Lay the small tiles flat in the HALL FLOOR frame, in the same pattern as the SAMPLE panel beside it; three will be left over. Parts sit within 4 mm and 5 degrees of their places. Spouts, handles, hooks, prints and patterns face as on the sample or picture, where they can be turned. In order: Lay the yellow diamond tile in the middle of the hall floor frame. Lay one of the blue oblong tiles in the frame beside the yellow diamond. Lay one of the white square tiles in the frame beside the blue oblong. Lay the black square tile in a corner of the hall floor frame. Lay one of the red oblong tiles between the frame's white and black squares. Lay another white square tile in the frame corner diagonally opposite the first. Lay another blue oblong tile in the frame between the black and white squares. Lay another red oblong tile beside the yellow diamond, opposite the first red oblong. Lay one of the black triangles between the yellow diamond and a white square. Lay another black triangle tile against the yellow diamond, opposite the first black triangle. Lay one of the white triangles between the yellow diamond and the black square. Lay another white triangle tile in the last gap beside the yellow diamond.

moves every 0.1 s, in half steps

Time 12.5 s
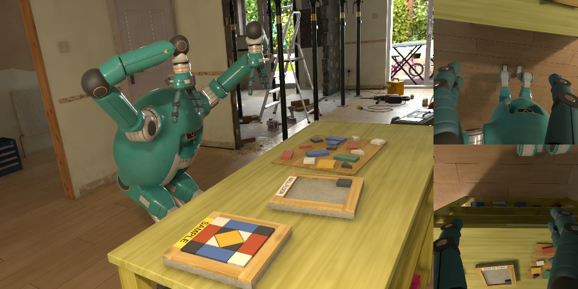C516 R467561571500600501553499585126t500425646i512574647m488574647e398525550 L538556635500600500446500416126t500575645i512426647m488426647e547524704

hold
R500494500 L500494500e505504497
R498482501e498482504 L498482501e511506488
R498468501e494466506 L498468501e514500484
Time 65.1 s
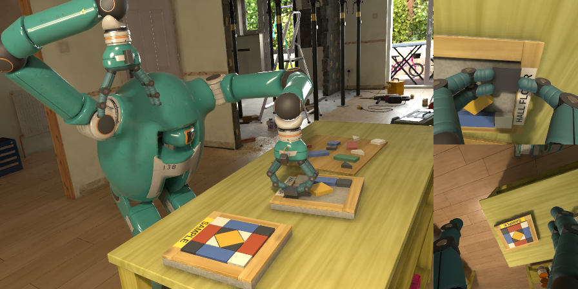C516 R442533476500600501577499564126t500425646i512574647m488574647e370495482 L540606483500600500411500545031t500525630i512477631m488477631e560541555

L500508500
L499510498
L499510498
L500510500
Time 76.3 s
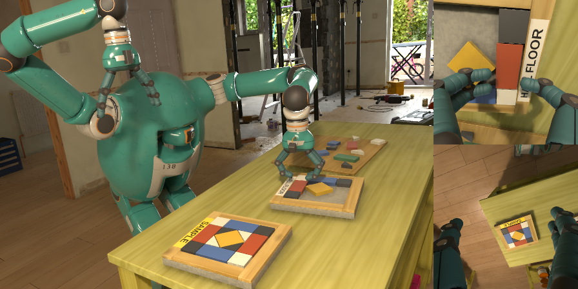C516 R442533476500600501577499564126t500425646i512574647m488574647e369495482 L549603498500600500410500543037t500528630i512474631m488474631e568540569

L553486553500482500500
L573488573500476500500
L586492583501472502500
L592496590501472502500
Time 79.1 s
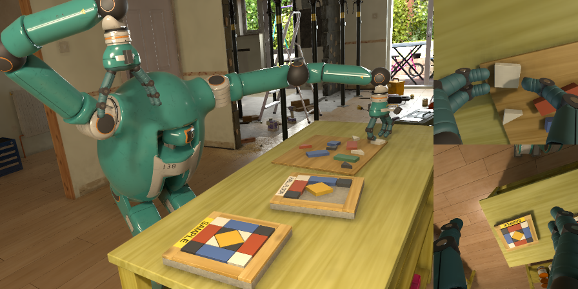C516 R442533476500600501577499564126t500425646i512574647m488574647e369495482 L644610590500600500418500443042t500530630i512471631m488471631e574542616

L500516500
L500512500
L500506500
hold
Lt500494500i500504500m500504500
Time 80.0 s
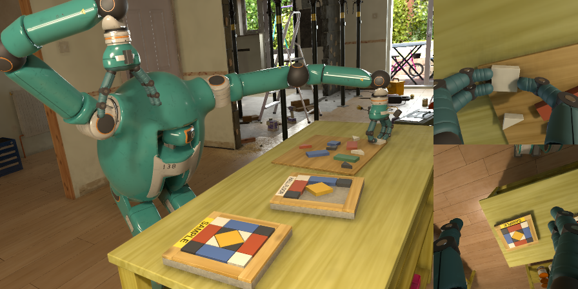C516 R442533476500600501577499564126t500425646i512574647m488574647e369495482 L644612590500600500418500443031t500524630i512476631m488476631e575543616

Lt500502499i500501499m500501499
Lt500498498i500502499m500502499
Lt500494497i500503498m500503498
Lt500493497i500506498m500506498
hold
Lt500493497
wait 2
L500494500
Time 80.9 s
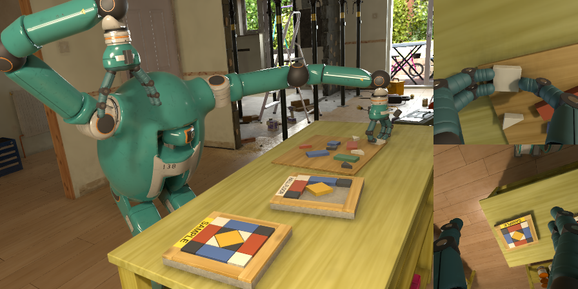C516 R442533476500600501577499564126t500425646i512574647m488574647e369495482 L644612590500600500418500443031t500526629i512478630m488478630e575543616

L500488500
L500480500
L499476496
L489470484500498500500
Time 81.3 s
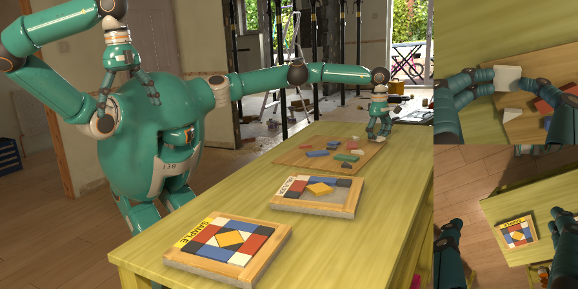C516 R442533476500600501577499564126t500425646i512574647m488574647e369495482 L644608589500600500418500443031t500526630i512478630m488478630e574542616

L478466467500496500500
L462470440500492500500
L447478417500490500500
L439484403500488500500
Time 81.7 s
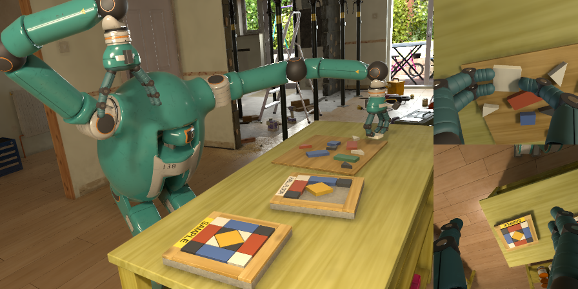C516 R442533476500600501577499564126t500425646i512574647m488574647e369495482 L636602577500600500421500439031t500526630i512478630m488478630e573538618

L433490398500488500500e503488480
L432496395501488502500e501488468
L432498395501488502500
L432500393500488500500
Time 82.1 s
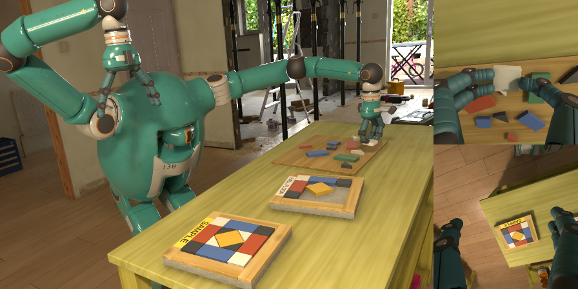C516 R442533476500600501577499564126t500425646i512574647m488574647e370495482 L623601557500600500426500433031t500526630i512478630m488478630e574536612

L432500393498486501500
L432500395498486501500
L432498395500488500500
L434498394500488500500
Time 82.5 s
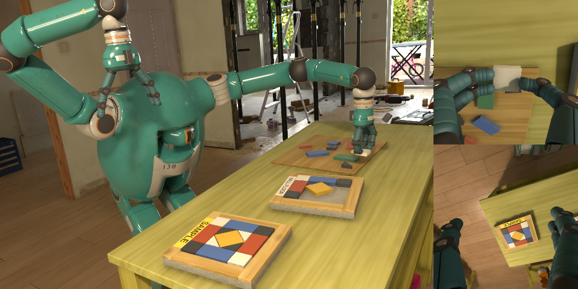C516 R442533476500600501577499564126t500425646i512574647m488574647e370495483 L608601533500600500433500426031t500526630i512478630m488478630e575537598

L434500394500488500500
L432500395500488500500e483498413
L432502395500488500500
L434504394498486501500
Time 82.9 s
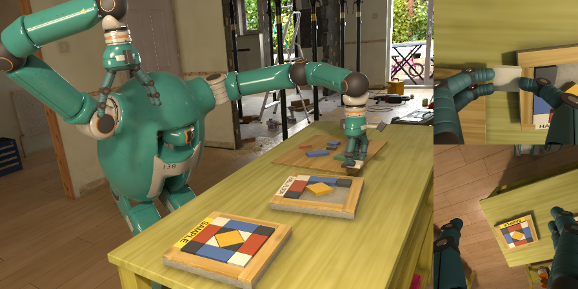C516 R442533476500600501577499564126t500425646i512574647m488574647e370495483 L591601506500600500441500419031t500526630i512478630m488478630e571538578

L434508394498488501500
L435510396500488500500
L435512398499488498500
L440512407499490498500
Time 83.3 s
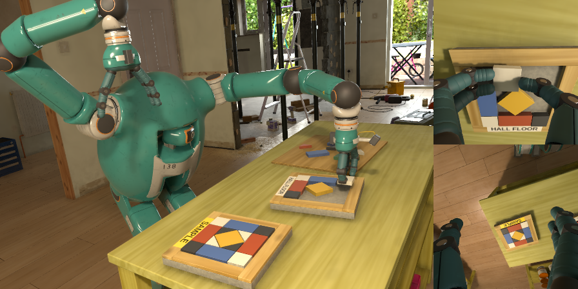C516 R442533476500600501577500564126t500425646i512574647m488574647e370495483 L576603483500600500450500414031t500526630i512478630m488478630e560541556

L450510421498492501500
L465508443498492501500
L477504465
L491502484
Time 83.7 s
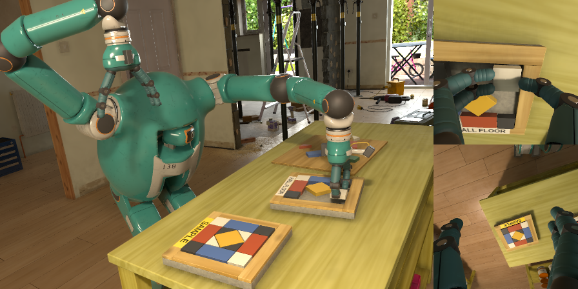C516 R442533476500600501577499564126t500425646i512574647m488574647e370495482 L567605470500600500454500411031t500526630i512478630m488478630e548544542

hold
hold
L500500500
hold
L498500501
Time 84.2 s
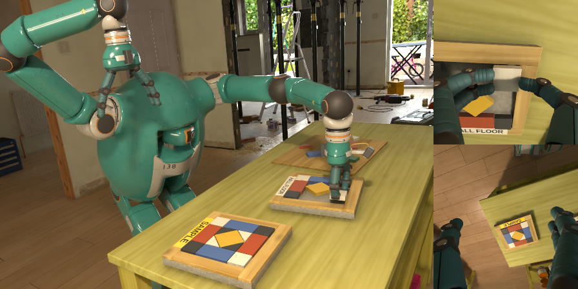C516 R442533476500600501577499564126t500425646i512574647m488574647e369495482 L567605469500600500454500411031t500526630i512478630m488478630e547544541

L497502503
L495502504500498500500
L497502503
L499502502
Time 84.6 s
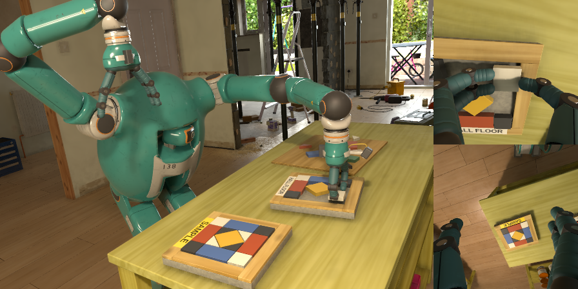C516 R442533476500600501577499564126t500425646i512574647m488574647e369495482 L566606470500600500455500411031t500526630i512478630m488478630e548544542

L501506502
L500508500
L500510500
L499510498
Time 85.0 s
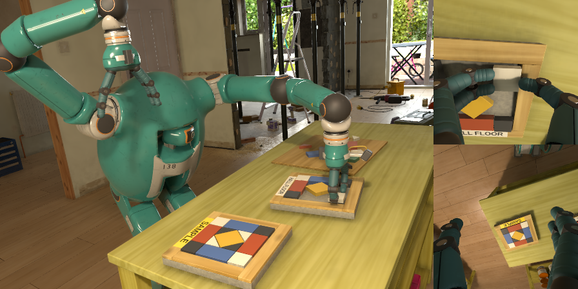C516 R442533476500600501577499564126t500425646i512574647m488574647e369495482 L566608470500600500455500411031t500526630i512478630m488478630e549545543

L499510498
L500508500
L502506499
hold
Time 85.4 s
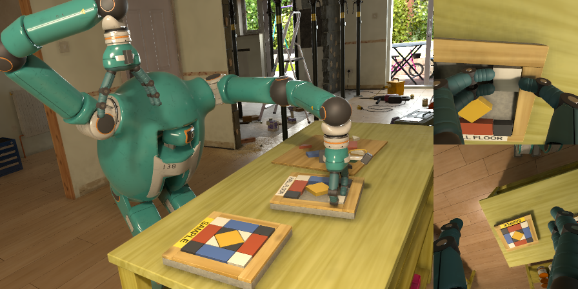C516 R442533476500600501577499564126t500425646i512574647m488574647e369495482 L566609470500600500455500411031t500526630i512478631m488478630e548546542

hold
Lt500494497i500505498m500505498
L500500500t500498499i500502499m500502499
Lt500501500i500499500m500499500
Lt500502500i500498500m500498500
L500494500t500503500i500497500m500497500
L500488500t500502500i500496500m500497500
L500482500
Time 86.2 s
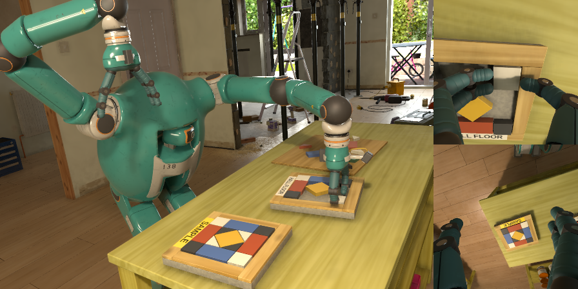C516 R442533476500600501577499564126t500425646i512574647m488574647e369495482 L566608470500600500455500411036t500528629i512475631m488475630e548545542

L499478502m500498500
L501476518500498500500t500499500m500499500
L507478540500494500500t500502500i500497500m500497500
L512482569500490500500m500497500
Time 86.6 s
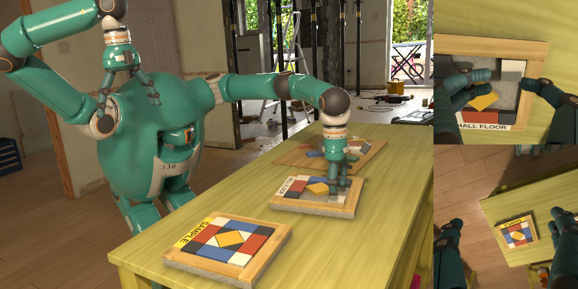C516 R442533476500600501577499564126t500425646i512574647m488574647e369495482 L567603474500600500457500410038t500528629i512473631m488473631e554542548

L513488594502486499500
L516492612502484501500
L516494622501482502500
L518498628501482502500e550478629
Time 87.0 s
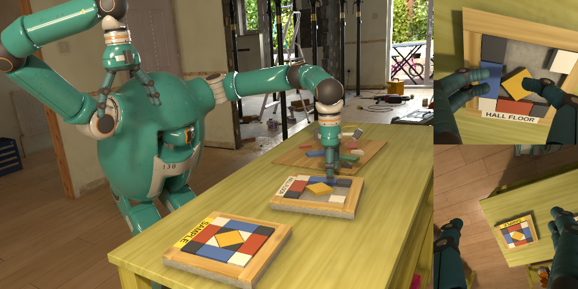C516 R442533476500600501577499564126t500425646i512574647m488574647e369495482 L570601497501600500468500405042t500530629i512471631m488471631e569538572

L519500632501480502500
L519502630501480502500
L517504630502482501500
L519506630502482501500
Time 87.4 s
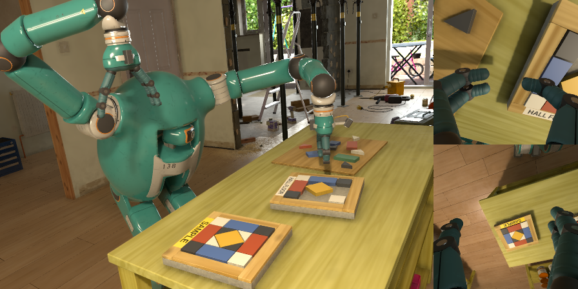C516 R442533476500600501577499564126t500425646i512574647m488574647e369494482 L574601523501600500480500402042t500530629i512471631m488471631e574534601

L518510628501482502500
L518514626500482500500
L518516626500482500500
L516516614501482502500
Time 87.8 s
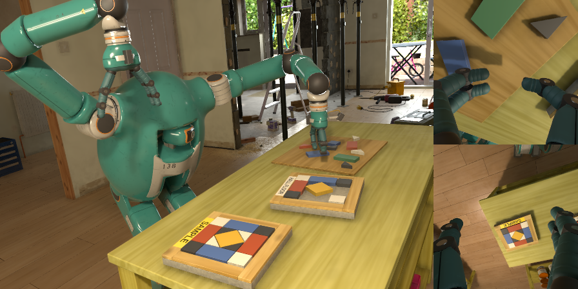C516 R442533476500600501577499564126t500425646i512574647m488574647e369494482 L578604555501600500496500400042t500530629i512471631m488471631e570531628

L514516598502486501500
L511514574502490501500
L508510548500492500500
L505504524500496500500
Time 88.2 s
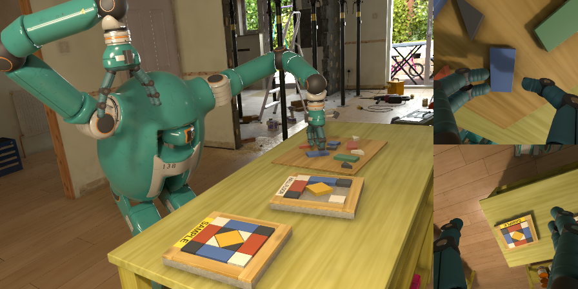C516 R442533476500600501577499564126t500425646i512574647m488574647e369494482 L581606571500600500504500400042t500530629i512471631m488471631e563527642

L500500508
L500500500
hold
hold
L500506500
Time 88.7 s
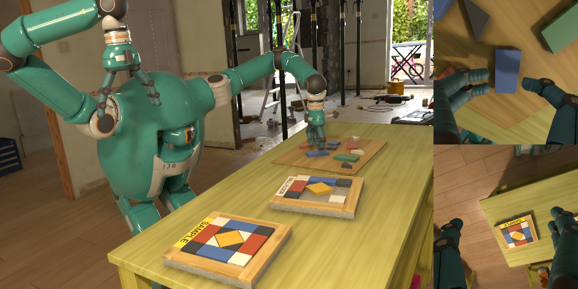C516 R442533476500600501577499564126t500425646i512574647m488574647e369494482 L581607573500600500505500400042t500530629i512471631m488471631e562527642

L498514501
L498518499
L499520498
L500518500
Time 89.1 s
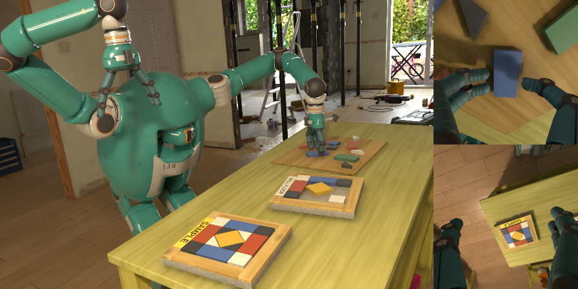C516 R442533476500600501577499564126t500425646i512574647m488574647e369494482 L581609573500600500505500400042t500530629i512471631m488471631e563528641

L501512502
L501506502
L500502500
hold
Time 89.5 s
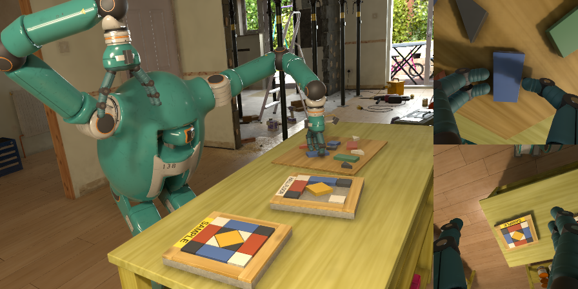C516 R442533476500600501577499564126t500425646i512574647m488574647e369494482 L581612573500600500505500400042t500530629i512471631m488471631e563528641

Lt500493500i500505500m500505500
hold
Li500505500m500505500
Lt500502500i500505500m500505500
Li500501500m500501500
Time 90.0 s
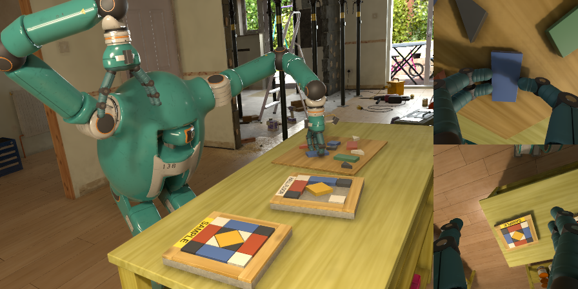C516 R442533476500600501577499564126t500425646i512574647m488574647e369494482 L581612573500600500505500400033t500525630i512475631m488475631e563528641

Lt500499499i500502499m500502499
hold
Lt500496499i500503499m500503499
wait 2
L500500500
L500498500
L500496500
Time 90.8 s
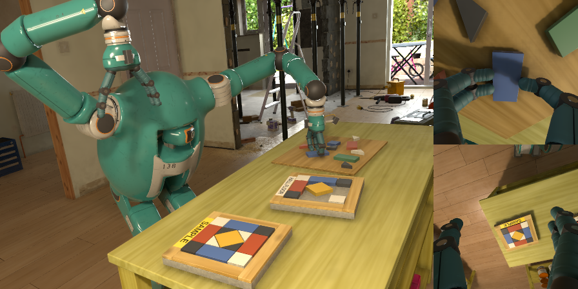C516 R442533476500600501577499564126t500425646i512574647m488574647e369494482 L581612573500600500505500400031t500526629i512477630m488477630e563528641

L500496500
L500494500t500496498i500503499m500503499
L500490500t500495498i500504499m500504499
L500482500
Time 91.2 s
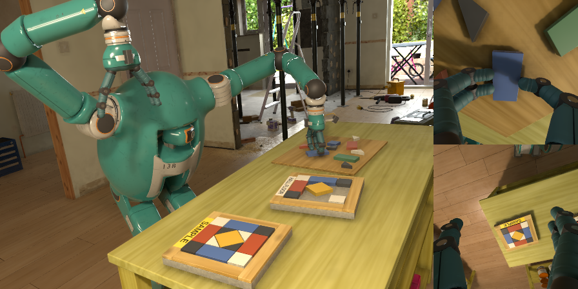C516 R442533476500600501577499564126t500425646i512574647m488574647e369494482 L581611573500600500505500400031t500525630i512477630m488477630e563528641

L499476496500502500500t500494497i500505498m500505498
L495470483500504500500t500493497i500506498m500506498
L489468462500506500500t500492497
L481472433500510500500
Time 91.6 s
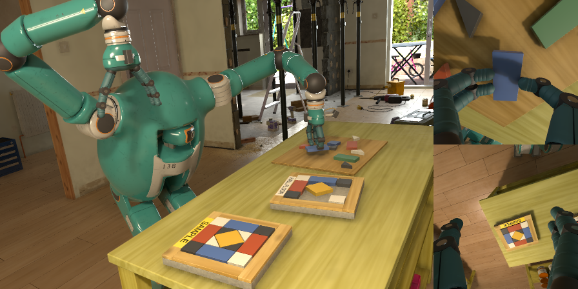C516 R442533476500600501577499564126t500425646i512574647m488574647e369494482 L579604569500600500502500400031t500525630i512477631m488477631e564528640

L473476406500514500500
L468484389500516500500e538510402
L466490381500518500500e534510388
L465494379499520498500e526516382
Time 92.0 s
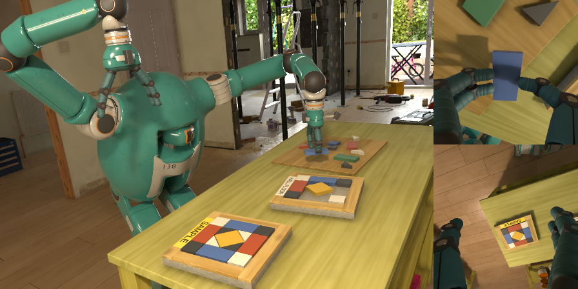C516 R442533476500600501577500564126t500425646i512574647m488574647e370495482 L573601545500600500490500401031t500525630i512477631m488477631e572531619

L466500381500518500500e516514383
L466500381500518500500
L466500381500520500500
L465502379498520499500
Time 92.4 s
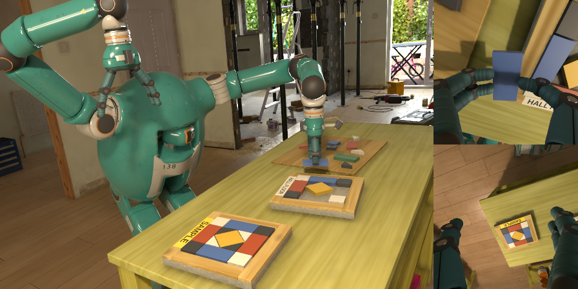C516 R442533476500600501577499564126t500425646i512574647m488574647e370495483 L565601519500600501475501403031t500525630i512477631m488477631e574534592

L466506381498518499500
L466510381500518500500
L466512383500518500500
L468510395498516499500
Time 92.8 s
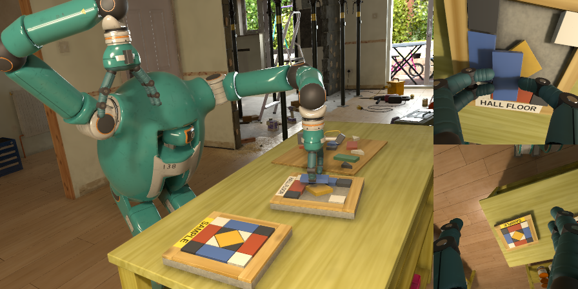C516 R442533476500600501577500564126t500425646i512574647m488574647e370495483 L557603492500600501462501407031t500525630i512477631m488477631e566539566

L473510412498514499500
L482508437498510499500
L490504459498506499500
L496500480
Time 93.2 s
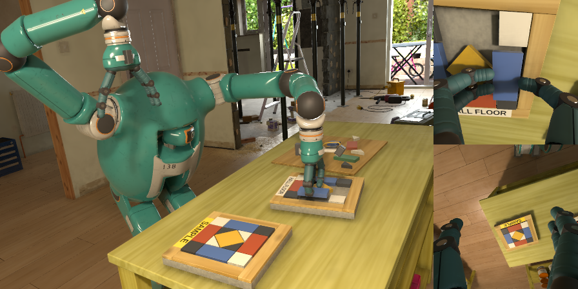C516 R442533476500600501577499564126t500425646i512574647m488574647e370495482 L553605477500600501455501411031t500525630i512477631m488477631e557542551

hold
hold
hold
hold
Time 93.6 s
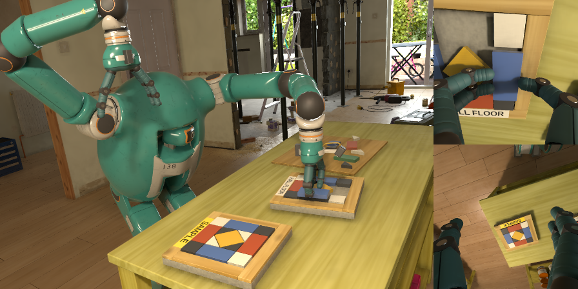C516 R442533476500600501577499564126t500425646i512574647m488574647e369495482 L553605476500600500455500411031t500525630i512477631m488477631e557542551

L502500501500502500500
L502502501
L502504499
L500506500
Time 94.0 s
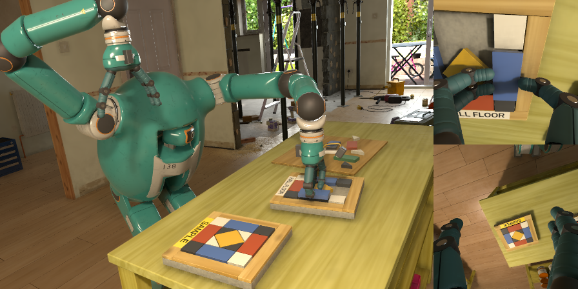C516 R442533476500600501577499564126t500425646i512574647m488574647e369495482 L553606476500600500454500411031t500525630i512477631m488477631e557542551

L498510501
L500510500
L500510500
L500510500
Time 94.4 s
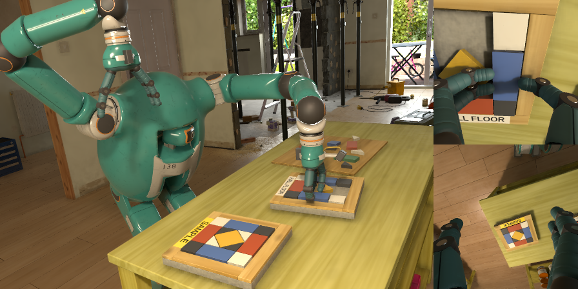C516 R442533476500600501577499564126t500425646i512574647m488574647e369495482 L553608477500600500454500411031t500525630i512477631m488477631e557543551

L500508500
L499504498
L500498500
hold
hold
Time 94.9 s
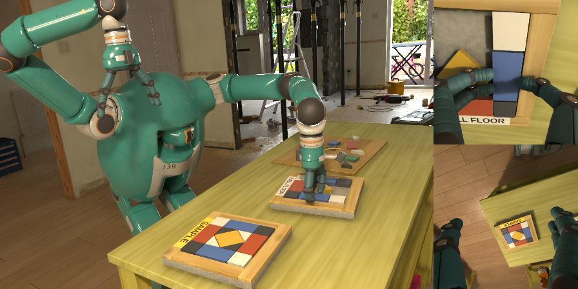C516 R442533476500600501577499564126t500425646i512574647m488574647e369495482 L553609477500600500454500411031t500525630i512477631m488477631e557544551

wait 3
Lt500495497i500504498m500504498
Lt500498499i500501499m500501499
Lt500501500i500499500m500499500
L500498500t500503500i500497500m500497500
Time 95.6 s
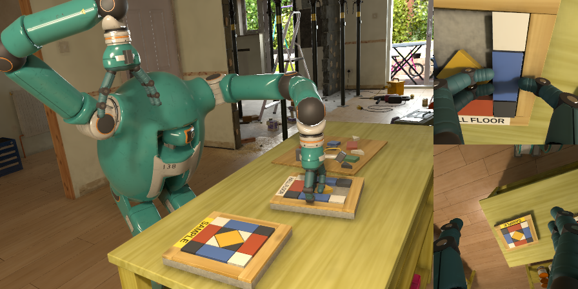C516 R442533476500600501577499564126t500425646i512574647m488574647e369495482 L553609477500600500454500411031t500525630i512477631m488477631e557544551

L500492500t500504500i500496500m500496500
L500488500t500502500i500497500m500497500
L500484500
L501480502
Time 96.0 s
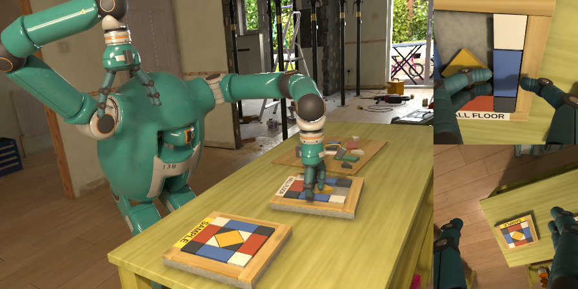C516 R442533476500600501577499564126t500425646i512574647m488574647e369495482 L553606477500600500454500411037t500528630i512473631m488473631e557543551

L509478516500492500500
L520478534500484500500t500502500i500497500m500497500
L534482561501474502500
L549486584501464502500
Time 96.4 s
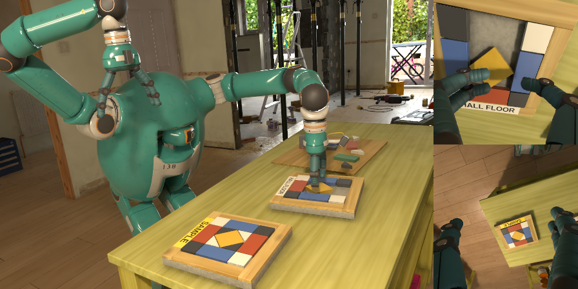C516 R442533476500600501577499564126t500425646i512574647m488574647e369495482 L559601487500600500468500405041t500530630i512471631m488471631e562540559

L557492598500456500500
L561496605500454500500
L562500607501452502500
L562500607501452502500
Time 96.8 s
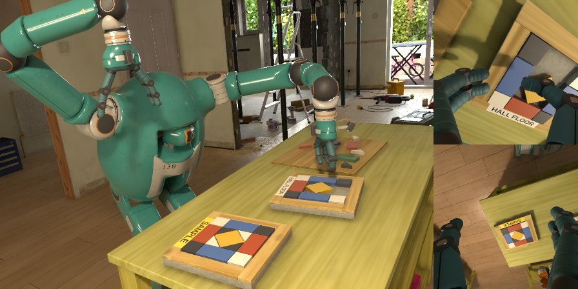C516 R442533476500600501577499564126t500425646i512574647m488574647e369495482 L573601510500600499504499400042t500530630i512471631m488471631e572537582

L561500605502452501500
L561500605502454501500e509486595
L562500607500454500500e502482599
L562500607500452500500e495484593
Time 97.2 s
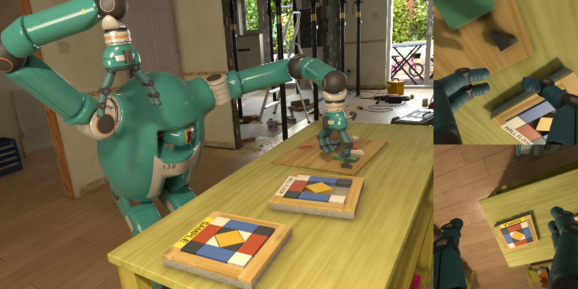C516 R442533476500600501577499564126t500425646i512574647m488574647e369495482 L586600534500600500540500408042t500530630i512471631m488471631e574535605

L562502607501452502500
L561504605500454500500
L563506605502452499500
L563510605500452500500
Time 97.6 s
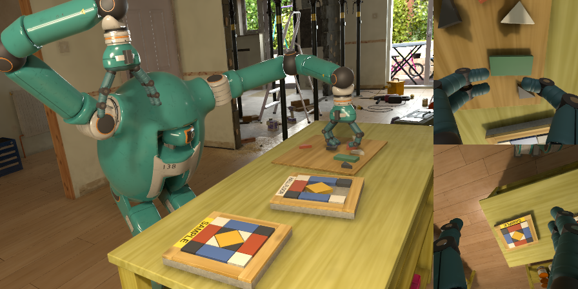C516 R442533476500600501577499564126t500425646i512574647m488574647e369495482 L600601557500600500570500429042t500530630i512471631m488471631e571532623

L561516605500454500500
L559518604500456500500
L554518593500458500500
L548516580502464499500
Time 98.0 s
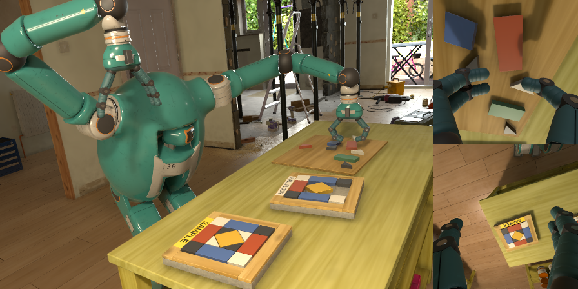C516 R442533476500600501577499564126t500425646i512574647m488574647e369495482 L613605579500600500590500456042t500530630i512471631m488471631e567531635

L533512557502474499500
L520508534500484500500
L511504516
hold
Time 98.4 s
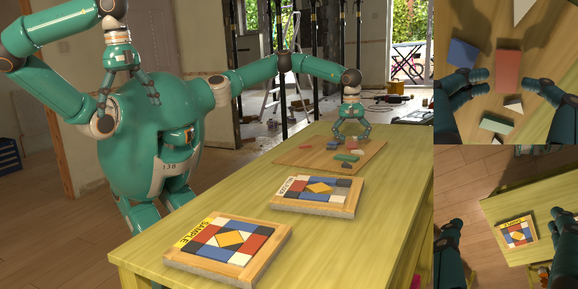C516 R442533476500600501577499564126t500425646i512574647m488574647e369495482 L617607586500600500594500465042t500530630i512471631m488471631e566531637

L500500500
hold
L500502500
L499508498
L499514498
L499518498
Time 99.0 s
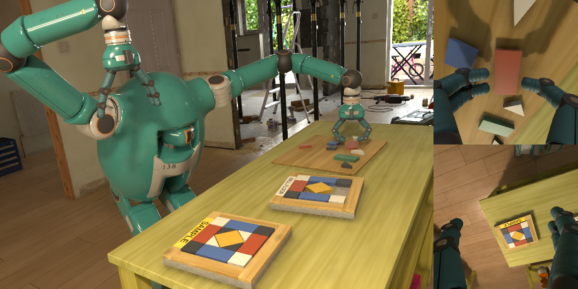C516 R442533476500600501577499564126t500425646i512574647m488574647e370495482 L617608585500600500594500465042t500530630i512471631m488471631e566531637

L499520498
L499516498
L500512500
hold
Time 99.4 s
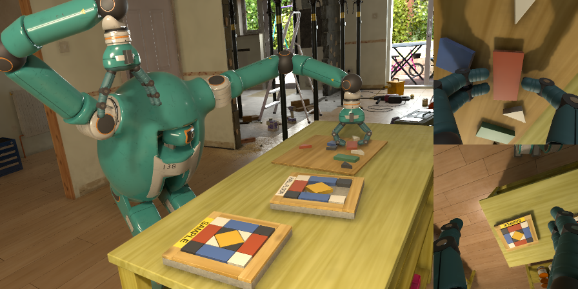C516 R442533476500600501577499564126t500425646i512574647m488574647e370495482 L617612585500600500594500465042t500530630i512471631m488471631e567532636

hold
Lt500494500i500505500m500505500
Lt500493500
Li500505500m500505500
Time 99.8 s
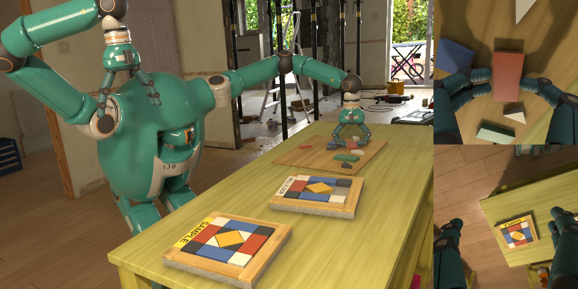C516 R442533476500600501577499564126t500425646i512574647m488574647e370495482 L617612585500600500594500465035t500526630i512474631m488474631e567532636

Lt500502500i500505500m500505500
Lt500502499i500501499m500501499
Lt500499498i500502498m500502498
hold
Lt500497499i500503499m500503499
hold
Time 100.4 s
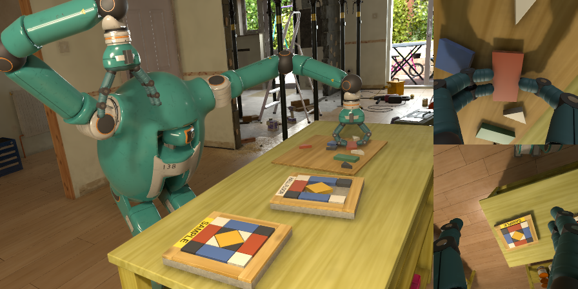C516 R442533476500600501577499564126t500425646i512574647m488574647e370495482 L617612585500600500594500465032t500526629i512477630m488477630e567532636

hold
L500500500t500496499m500503500
L500498500i500503500
L500496500t500495498i500504499m500504499
L500496500t500494498i500505499m500505499
L500492500t500493497m500505498
